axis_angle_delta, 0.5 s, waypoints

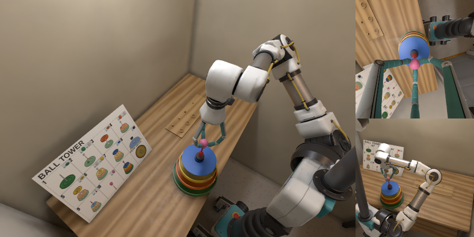R 376 105 292, -2 2 -100, -82 57 3, 24, tips 0 -18 197, 15 10 199, -17 11 198. Base. Camera 191 453 862, 45 -47 -76, -68 -73 5

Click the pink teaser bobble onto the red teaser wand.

position: 0.1 0.0 -0.2; rotation: -0.82 0.56 0.13 0.5; gripper: 4.7; thumb: 0.0 3.6 -1.6; index: -4.8 -2.9 -2.9; middle: 4.6 -2.9 -2.7
base: 0.0 0.0 0.0
